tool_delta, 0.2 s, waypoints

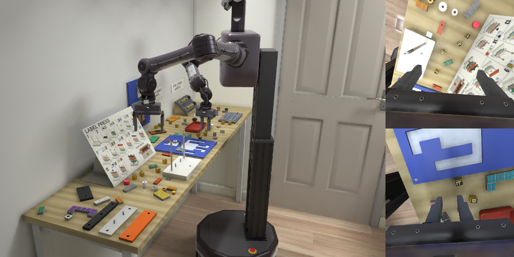R 80 690 1936, 0 100 0, -89 0 45, 28. L -198 535 1487, 0 100 0, -100 0 4, 110. Base. Camera 766, 0 34 94, 100 -1 0

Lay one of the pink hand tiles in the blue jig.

R471467512500500502500 L500500500500500500500 B500500500
